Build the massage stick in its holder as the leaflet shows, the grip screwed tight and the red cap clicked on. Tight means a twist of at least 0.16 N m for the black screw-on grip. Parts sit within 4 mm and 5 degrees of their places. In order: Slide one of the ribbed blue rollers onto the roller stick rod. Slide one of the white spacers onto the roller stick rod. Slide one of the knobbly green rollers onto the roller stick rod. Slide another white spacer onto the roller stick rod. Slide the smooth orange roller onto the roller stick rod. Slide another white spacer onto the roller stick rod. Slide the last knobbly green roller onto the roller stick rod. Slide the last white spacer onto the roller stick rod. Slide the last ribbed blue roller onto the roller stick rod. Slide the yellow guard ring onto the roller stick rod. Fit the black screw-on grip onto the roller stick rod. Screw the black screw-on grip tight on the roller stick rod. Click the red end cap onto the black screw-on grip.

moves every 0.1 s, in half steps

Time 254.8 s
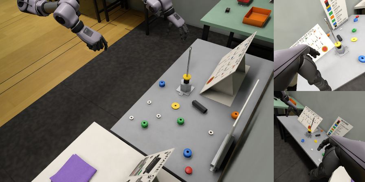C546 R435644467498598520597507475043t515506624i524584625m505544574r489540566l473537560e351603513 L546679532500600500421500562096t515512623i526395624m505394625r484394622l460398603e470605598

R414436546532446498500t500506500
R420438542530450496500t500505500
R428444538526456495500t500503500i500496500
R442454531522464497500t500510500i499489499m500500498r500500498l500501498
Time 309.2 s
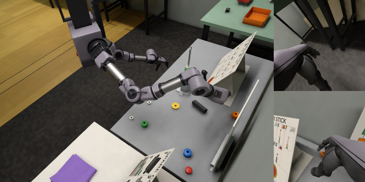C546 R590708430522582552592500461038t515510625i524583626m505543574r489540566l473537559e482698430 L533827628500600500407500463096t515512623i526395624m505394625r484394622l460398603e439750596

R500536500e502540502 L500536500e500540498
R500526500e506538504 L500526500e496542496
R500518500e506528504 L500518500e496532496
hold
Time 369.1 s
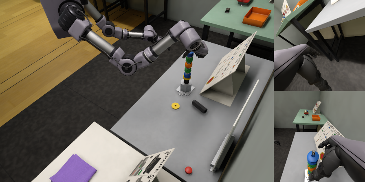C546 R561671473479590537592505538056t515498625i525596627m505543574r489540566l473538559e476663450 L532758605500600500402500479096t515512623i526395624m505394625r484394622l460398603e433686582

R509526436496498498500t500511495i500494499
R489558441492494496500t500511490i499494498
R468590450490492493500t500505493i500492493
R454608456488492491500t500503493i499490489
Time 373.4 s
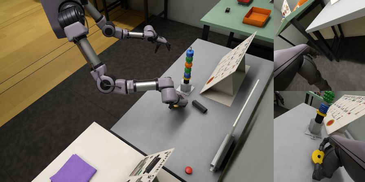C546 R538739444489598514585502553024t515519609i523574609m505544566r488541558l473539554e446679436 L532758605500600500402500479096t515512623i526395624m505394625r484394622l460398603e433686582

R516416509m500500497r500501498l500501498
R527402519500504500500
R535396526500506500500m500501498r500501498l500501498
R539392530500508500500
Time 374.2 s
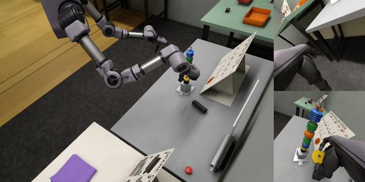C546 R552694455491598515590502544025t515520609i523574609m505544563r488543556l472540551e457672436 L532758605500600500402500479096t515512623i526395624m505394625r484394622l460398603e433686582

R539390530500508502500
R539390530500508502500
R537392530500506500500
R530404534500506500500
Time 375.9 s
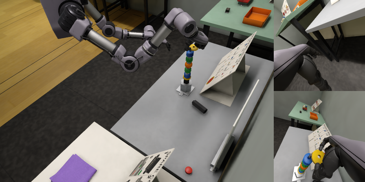C546 R560661473492598515593502537025t515520609i523574609m505544563r488543556l472540551e478662456 L532758605500600500402500479096t515512623i526395624m505394625r484394622l460398603e433686582

R488502533
R493502526
R495504518
R498506508
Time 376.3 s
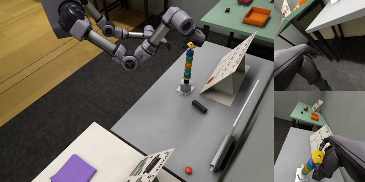C546 R558662478492598515593502537025t515520609i523574609m505544563r488543556l472540551e478664460 L532758605500600500402500479096t515512623i526395624m505394625r484394622l460398603e433686582

R498508502
R500508500
R500510500
R500510500
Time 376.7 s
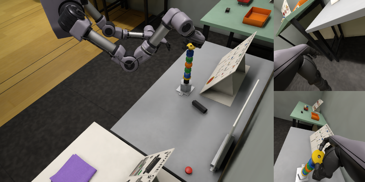C546 R558664478491598515593502537025t515520609i523574609m505544563r488543556l472540551e477665460 L532758605500600500402500479096t515512623i526395624m505394625r484394622l460398603e433686582

R500508500
hold
R500502500
hold
hold
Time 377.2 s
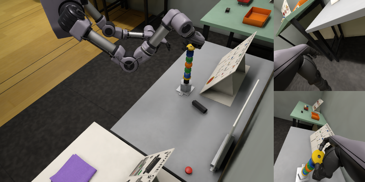C546 R558665478491598515593502537025t515520609i523574609m505544563r488543556l472540551e476666460 L532758605500600500402500479096t515512623i526395624m505394625r484394622l460398603e433686582

R500510500
R500522500
R500526500
R500522500
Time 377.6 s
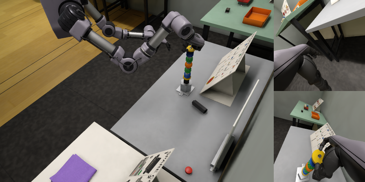C546 R558668478492598515593502537025t515520609i523574609m505544563r488543556l472540551e475668460 L532758605500600500402500479096t515512623i526395624m505394625r484394622l460398603e433686582

R498516500
hold
hold
R507498484t500504499i500496500
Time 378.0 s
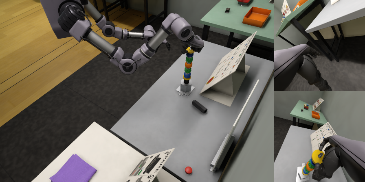C546 R558670478492598516593502537025t515520609i523574609m505544563r488543556l472540551e474669460 L532758605500600500402500479096t515512623i526395624m505394625r484394622l460398603e433686582

R514498467t500501500i500499500
R518496453t500499500i500501500
R521496447
R520494453t500496500i500503500m500499503r500499503l500499502
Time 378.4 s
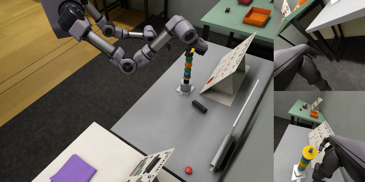C546 R562669469491598515593502538025t515519609i523574609m505544563r488543556l472540551e476664454 L532758605500600500402500479096t515512623i526395624m505394625r484394622l460398603e433686582

R514496465t500493503i501506504m500500506r500498506l500499504
R507498484t500492507i500506507m500498507r500498508l500499504
Ri500506507m500500506l500499505
R500502500m500500505r500500504l500499504
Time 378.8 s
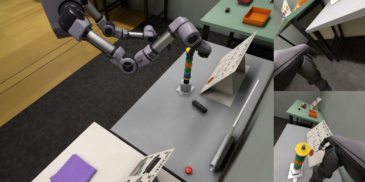C546 R564669465491598516593502538036t515511614i524581616m505543570r489540563l473539556e477662451 L532758605500600500402500479096t515512623i526395624m505394625r484394622l460398603e433686582

Rt500498502i500502502l500499504
Rm500500502r500500502
Rt500497502i500503503m500500505
Rt500492506i501510507m500502521
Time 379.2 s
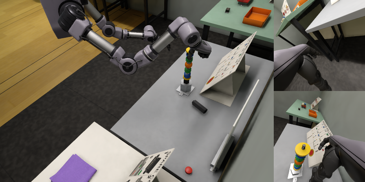C546 R564669464491598516593502537040t515509617i524584618m505543574r489540566l473538559e476662451 L532758605500600500402500479096t515512623i526395624m505394625r484394622l460398603e433686582

Rt500484507i501514507m500523542
Rt500483505i501515504m500555545
Rt500486501m500554530
Rm500538511
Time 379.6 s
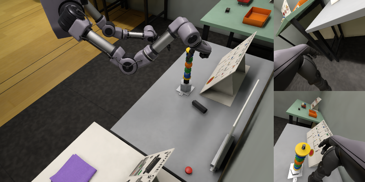C546 R564669464491598515593502537089t515491623i526602625m505588625r489540566l473538560e476662451 L532758605500600500402500479096t515512623i526395624m505394625r484394622l460398603e433686582

Ri500504500m500519501
hold
hold
hold
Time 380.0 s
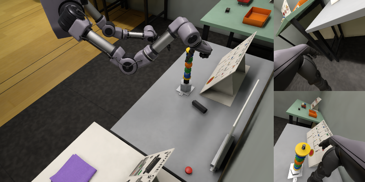C546 R564669465491598515593502537096t515488623i526604625m505606626r489540566l473538560e476662451 L532758605500600500402500479096t515512623i526395624m505394625r484394622l460398603e433686582

R500502498498500500500t500503501i500499500
R503518490494498498500t500509502i500496501m500496500
R507538482488496493500t500512501i499493500m500493499
R512562469481492489500t500513501i499493500m500490500
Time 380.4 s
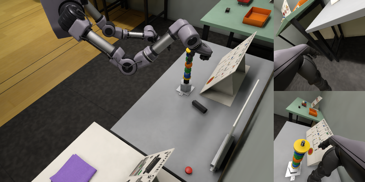C546 R564673462493599511592502539090t515495625i525598627m505603625r489540566l473538560e475664451 L532758605500600500402500479096t515512623i526395624m505394625r484394622l460398603e433686582

R514580461475490485500t500511500i499494499m500489500
R514596453471488480500t500510500i499493499m500489500
R517602451467488480500t500505500i499492499m500489500
R517606447465488480500t500505500i499491500m500490500
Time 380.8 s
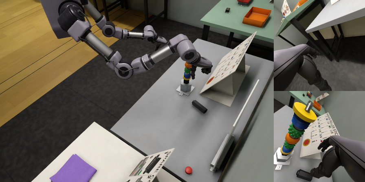C546 R568692452506599490589500546066t515508625i524589625m505589625r489540566l473538560e469670451 L531758605500600500402500479096t515512623i526395624m505394625r484394622l460398603e433686582

R519606449465486478500t500504500i500496500m500495500
R517606449467486478500t500499500i500499500m500499500
R517606449467488480500t500504500i500498500m500498500r500500499l500500499
R514600457473490483500t500500499i500499500r500499500l500499500
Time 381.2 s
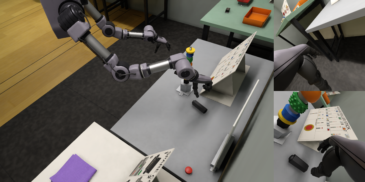C546 R573715439522592468583500555060t515509625i524584625m505584625r489540566l473538559e464676453 L531758605500600500402500479096t515512623i526395624m505394625r484394622l460398603e433686582

R512590471481492487500t500501500m500499500l500499500
R507572482486496491500t500506500i500496500m500496500r500500499l500500499
R502546494t500501500i500499500m500499500r500501500l500501500
R500526500
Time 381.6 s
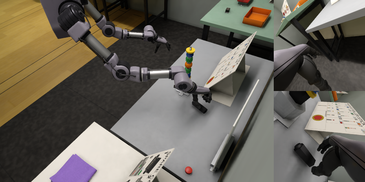C546 R574731435529587460581500558052t515514624i524581626m505581625r489540565l473537559e464677456 L532758605500600500402500479096t515512623i526395624m505394625r484394622l460398603e433686582

Rt500497500r500500501l500500501
Rm500501500
Rt500499500
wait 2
R498508504t500504500i500497500m500496500
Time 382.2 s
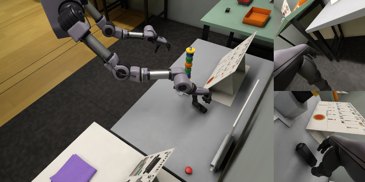C546 R575732435529587459581500558056t515511624i524582625m505582625r489540566l473537560e464677456 L532758605500600500402500479096t515512623i526395624m505394625r484394622l460398603e433686582

R493516510498498500500t500505500i500495500m500495500
R492524510t500505500m500495500
R494528508t500504500i500495500m500495500
R498526504t500504500i500495500m500495500
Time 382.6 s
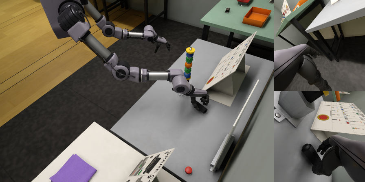C546 R573737437529586459581501559044t515517624i523576626m505576625r489540566l473537560e464678458 L532758605500600500402500479096t515512623i526395624m505394625r484394622l460398603e433686582

R502520502t500504500i500495500m500495500
R502514500t500504500i499495500m500495500
R500508500t500504500i499495500m500495500
Rt500499500i499495500m500495500
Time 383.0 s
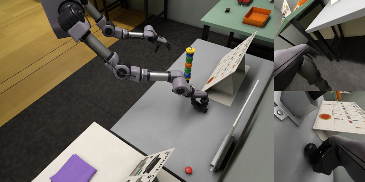C546 R573740437529586459581500559034t515521624i523570626m505569625r489540566l473537560e465677459 L532758605500600500402500479096t515512623i526395624m505394625r484394622l460398603e433686582

Ri499494500m500495500
Rt500503499i500498499m500499499
Rt501513498i500497499m500497499r500500498l500500498
Rt502522495i500495498m500495497r500500497
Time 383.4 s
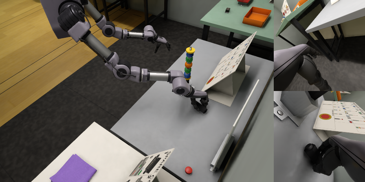C546 R573740437529586459581500559031t515522624i522568625m505568625r489540565l473537559e465677459 L532758605500600500402500479096t515512623i526395624m505394625r484394622l460398603e433686582

Rt502522495i499492498m500492497l500500497
Ri499489497m500491496r500500497
Rm500490497r500500497l500500498
Rl500500498
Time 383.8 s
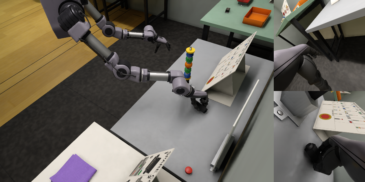C546 R573739437529586459581500559030t515523624i522568625m505567625r489540561l473538556e465677459 L532758605500600500402500479096t515512623i526395624m505394625r484394622l460398603e433686582

Rr500500497l500500498
R500498500
R500486500m500491497r500501497l500501498
R500472498t501516496i499491498m500493498r500501497l500501498
R500458498t501512498i500493499m500495499l500501498
